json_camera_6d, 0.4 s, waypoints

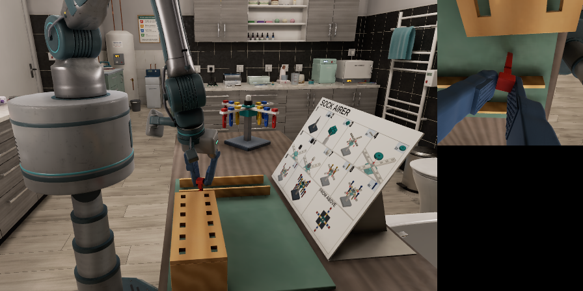R -53 90 794, 8 82 56, -97 -7 23, 18. Base. Camera 413, -1 -95 -31
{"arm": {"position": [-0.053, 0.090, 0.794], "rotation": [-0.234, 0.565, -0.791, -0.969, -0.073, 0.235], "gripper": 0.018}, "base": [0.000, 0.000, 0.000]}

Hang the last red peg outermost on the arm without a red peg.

{"arm": {"position": [-0.053, 0.061, 0.784], "rotation": [-0.235, 0.564, -0.791, -0.969, -0.073, 0.236], "gripper": 0.000}, "base": [0.000, 0.000, 0.000]}
